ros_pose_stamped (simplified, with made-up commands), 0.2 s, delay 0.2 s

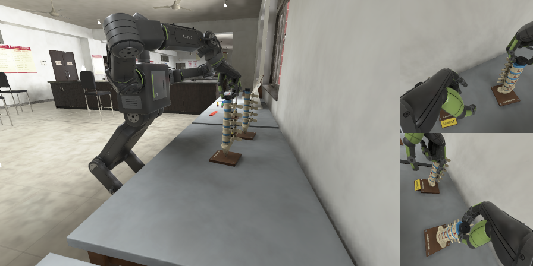R 480 -138 293, 0 0 -100, 82 57 0, 27, tips 16 26 124, 24 69 125, 6 67 124, -10 43 56, -22 42 51. L 456 73 291, -3 -41 -91, -100 7 0, 32, tips 15 -14 124, 15 -79 125, 7 -44 74, -10 -40 66, -22 -40 59. Base. Camera 565 -941 391, -24 92 -31, 97 25 -1
right_pose: {position: {x: 0.4796, y: -0.1377, z: 0.2930}, orientation: {x: -0.465, y: -0.885, z: -0.001, w: 0.001}}
right_gripper: {position: 0.0268}
right_thumb: {thumb_x: 0.0160, thumb_y: 0.0259, thumb_z: 0.1241}
right_index: {index_x: 0.0243, index_y: 0.0685, index_z: 0.1252}
right_middle: {middle_x: 0.0064, middle_y: 0.0668, middle_z: 0.1241}
right_ring: {ring_x: -0.0100, ring_y: 0.0431, ring_z: 0.0558}
right_little: {little_x: -0.0218, little_y: 0.0418, little_z: 0.0508}
left_pose: {position: {x: 0.4558, y: 0.0726, z: 0.2906}, orientation: {x: 0.665, y: -0.717, z: 0.144, w: 0.155}}
left_gripper: {position: 0.0323}
left_thumb: {thumb_x: 0.0152, thumb_y: -0.0141, thumb_z: 0.1240}
left_index: {index_x: 0.0148, index_y: -0.0791, index_z: 0.1253}
left_middle: {middle_x: 0.0066, middle_y: -0.0436, middle_z: 0.0741}
left_ring: {ring_x: -0.0099, ring_y: -0.0399, ring_z: 0.0659}
left_little: {little_x: -0.0218, little_y: -0.0396, little_z: 0.0592}
base: {forward: 0.0000, left: 0.0000, turn_left: 0.000}

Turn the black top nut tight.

right_pose: {position: {x: 0.4819, y: -0.1390, z: 0.2936}, orientation: {x: -0.120, y: -0.993, z: -0.002, w: 0.001}}
right_gripper: {position: 0.0252}
right_thumb: {thumb_x: 0.0159, thumb_y: 0.0270, thumb_z: 0.1239}
right_index: {index_x: 0.0243, index_y: 0.0680, index_z: 0.1251}
right_middle: {middle_x: 0.0054, middle_y: 0.0652, middle_z: 0.1234}
right_ring: {ring_x: -0.0101, ring_y: 0.0434, ring_z: 0.0557}
right_little: {little_x: -0.0214, little_y: 0.0418, little_z: 0.0508}
left_pose: {position: {x: 0.4558, y: 0.0724, z: 0.2907}, orientation: {x: 0.665, y: -0.717, z: 0.143, w: 0.155}}
left_gripper: {position: 0.0326}
left_thumb: {thumb_x: 0.0152, thumb_y: -0.0138, thumb_z: 0.1246}
left_index: {index_x: 0.0148, index_y: -0.0792, index_z: 0.1253}
left_middle: {middle_x: 0.0067, middle_y: -0.0436, middle_z: 0.0743}
left_ring: {ring_x: -0.0099, ring_y: -0.0403, ring_z: 0.0656}
left_little: {little_x: -0.0217, little_y: -0.0396, little_z: 0.0592}
base: {forward: -0.0001, left: -0.0001, turn_left: 0.000}
